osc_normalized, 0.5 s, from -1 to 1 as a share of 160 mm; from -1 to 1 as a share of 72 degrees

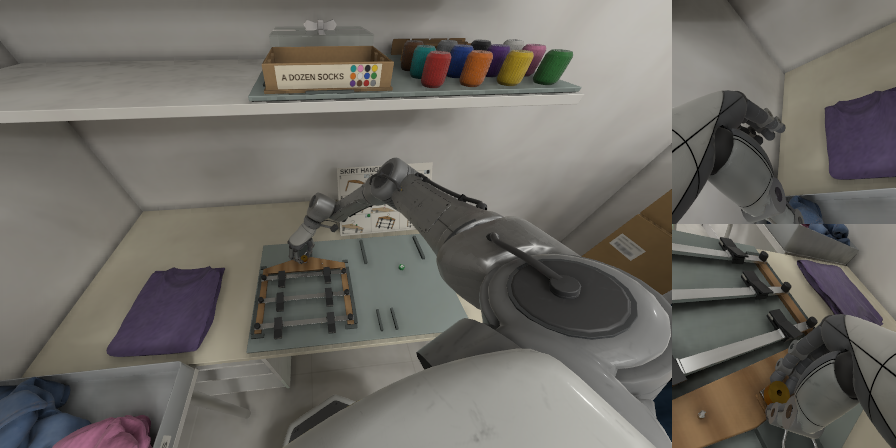R 648 -176 805, 0 0 -100, -14 99 0, 18, tips 15 31 134, 26 67 136, 7 65 135, -11 46 60. L 496 451 1171, 0 0 -100, -100 0 0, 104, tips 9 10 133, 25 -112 135, 6 -113 135, -11 -113 131. Base. Head -29 46. Camera 127 -36 1536, 61 -34 -72, -48 -88 0

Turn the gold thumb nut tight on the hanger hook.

[0.001, -0.001, 0.006, -0.001, -0.005, -0.795, 0.92, 0.006, 0.006, 0.000, 0.000, 0.000, 0.000, 0.000, 0.000, 0.000, 0.000, 0.000, 0.000, -0.002, -0.005, 0.003, 0.000, 0.000, 0.000, -1.00, 0.000, 0.000, 0.000, 0.000, 0.000, 0.000, 0.000, 0.000, 0.000, 0.000, 0.000, 0.000, 0.000, 0.000, 0.000, 0.000, 0.000]
